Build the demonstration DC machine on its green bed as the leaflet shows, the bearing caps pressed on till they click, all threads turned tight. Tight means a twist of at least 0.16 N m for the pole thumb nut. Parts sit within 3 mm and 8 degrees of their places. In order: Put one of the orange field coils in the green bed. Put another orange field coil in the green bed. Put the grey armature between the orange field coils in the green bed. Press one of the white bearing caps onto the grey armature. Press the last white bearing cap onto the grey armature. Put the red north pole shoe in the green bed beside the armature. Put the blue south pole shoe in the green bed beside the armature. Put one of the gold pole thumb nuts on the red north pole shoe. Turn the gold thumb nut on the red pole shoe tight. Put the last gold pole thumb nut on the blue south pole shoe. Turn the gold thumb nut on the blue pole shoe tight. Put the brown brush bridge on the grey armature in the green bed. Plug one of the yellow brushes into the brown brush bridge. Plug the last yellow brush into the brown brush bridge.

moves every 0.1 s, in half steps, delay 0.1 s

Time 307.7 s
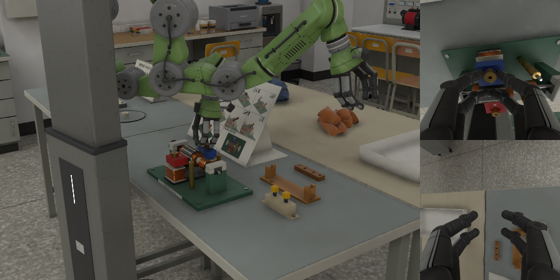C520 R600589577543590492422532446041t519471647i518529647m482529647r482471647e513578594 L493640637484598493539500408022t519519647i518481647m482490643r482509643e431596665

Lt500503500i500497500m500490503r500510503
Lm500492502r500508502
L499498496500470498500m500495502r500505502
L499496489501424496500r500503501
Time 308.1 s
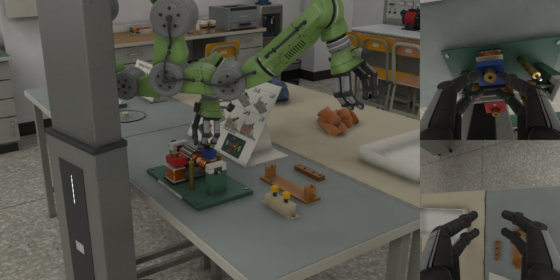C520 R601589577543590492422532446041t519471647i518529647m482529647r482471647e513578594 L493640637485599492548500412028t519522647i518478647m482480646r482520646e431596665

L501494488501396496500
L504496491500388498500r500501500
L510498494500386500500
L511500497500386502500
